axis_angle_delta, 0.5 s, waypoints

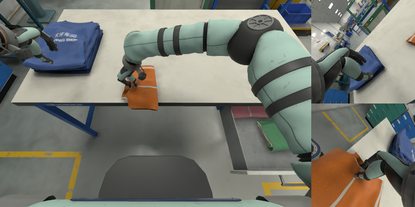R 482 104 833, 3 -27 -96, 0 96 -27, 4, tips 14 24 106, 20 40 105, 3 42 106. L 483 333 1002, 17 0 -99, -99 0 -17, 35, tips 13 -15 105, 17 -63 106, 3 -63 106. Base. Head 0 53. Camera 158 3 1298, 45 0 -89, 0 -100 0

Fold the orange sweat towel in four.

right position: 0.2 -1.8 2.7; rotation: 0.66 0.71 -0.24 2.2; gripper: 0.0; thumb: 0.1 2.6 -0.9; index: -0.4 -1.0 -0.5; middle: 0.1 -0.8 -0.4
left position: 0.0 0.0 0.0; rotation: 0.99 -0.14 0.05 0.1; gripper: 3.5; index: 0.0 0.0 0.0; middle: 0.0 0.0 0.0
base: 0.0 0.0 0.0
